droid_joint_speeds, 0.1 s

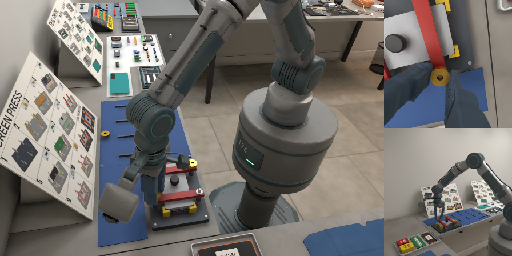R joints -12 35 98 2 44 58, 593 129 59, 3 3 -100, 73 68 4, 25. Torso joints 106. Base. Camera 754 540 657, -41 -65 -64, -87 49 6

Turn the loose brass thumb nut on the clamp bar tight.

[0.02, 0.00, -0.01, -0.11, 0.03, 2.28, 0.81, 0.000, 0.000, 0.000, 0.00]
